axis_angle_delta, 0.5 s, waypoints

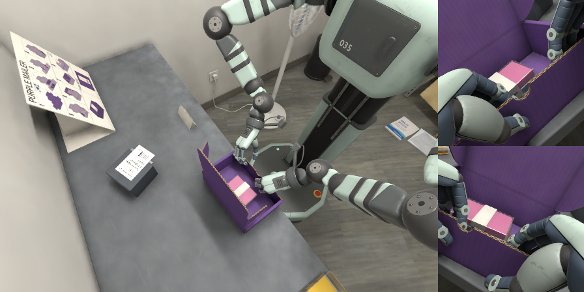R 379 -25 842, 8 50 -86, 99 3 12, 29, tips 13 18 104, 17 60 105, 3 60 105, -10 60 102. L 389 53 826, 4 -42 -91, -99 12 -10, 0, tips 13 -34 104, 18 -44 104, 7 -42 105, -10 -39 101. Base. Camera 651 198 1510, -27 -43 -86, -85 53 0

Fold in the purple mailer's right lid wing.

right position: 0.3 0.1 2.8; rotation: 0.14 0.67 0.73 0.2; gripper: 5.2; thumb: 0.0 -1.3 0.0; index: 0.1 1.4 0.0; middle: 0.1 1.5 0.0; ring: 0.0 1.5 0.0
left position: 0.2 0.0 -0.1; rotation: 0.13 -0.43 0.89 0.2; thumb: -0.2 -3.7 -2.5; index: -0.2 1.9 -1.1; middle: -0.2 0.9 -0.5; ring: 0.2 0.7 -0.4
base: 0.0 0.0 0.0
